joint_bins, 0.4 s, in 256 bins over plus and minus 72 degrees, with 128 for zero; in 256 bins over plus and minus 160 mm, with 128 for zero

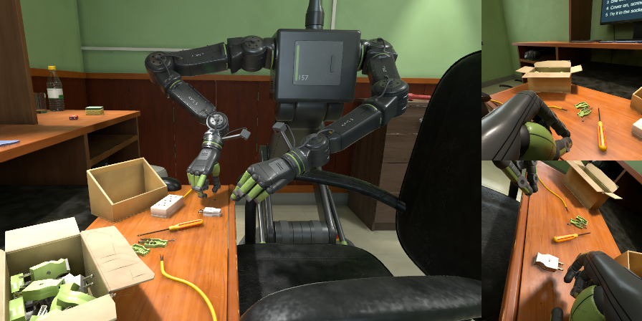R joints 41 80 -93 126 4 -58 113, 331 -355 28, 4 8 -100, 89 -46 0, 23, tips 17 21 108, 17 74 107, 7 44 74, -10 40 66, -21 39 59. L joints 65 -10 -105 49 2 1 116, 495 -282 90, -14 -67 -73, -80 51 -31, 0, tips 14 -39 124, 17 -50 125, 6 -44 68, -10 -41 61, -21 -40 55. Torso joints 270. Camera 1155 -299 342, -97 4 -24, 4 100 1

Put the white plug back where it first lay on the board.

133 130 132 115 140 157 112 64 128 127 127 128 128 128 128 128 128 128 128 128 128 128 128 128 128 128 128 128 128 128 0 128 128 128 128 128 128 128 128 128 128 128 128 128 128 128 128
